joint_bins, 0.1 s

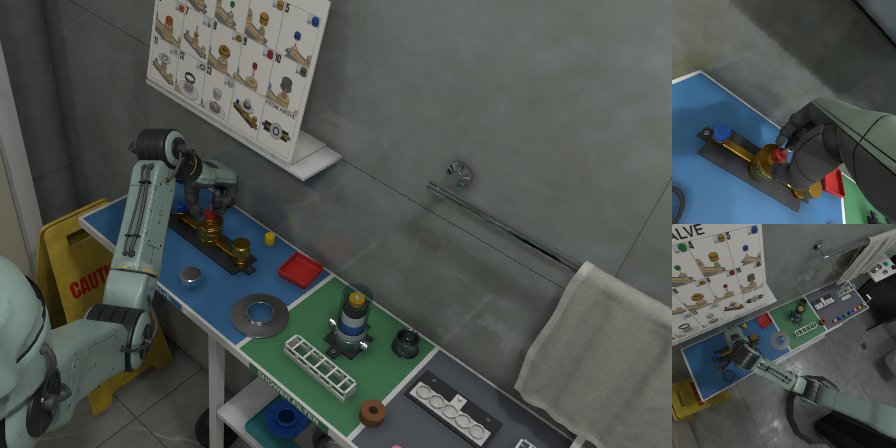R joints -40 42 84 -22 -93 28, 667 407 94, 3 0 -100, 100 6 3, 29, tips 19 32 148, 30 81 150, 9 81 150, -13 50 72. Torso joints 493. Camera 7 -450 988, 61 47 -64, 68 -72 12

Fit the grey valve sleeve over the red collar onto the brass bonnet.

128 129 129 128 126 127 72 128 126 128 128 130 128 128 129 128 128 128 129 128
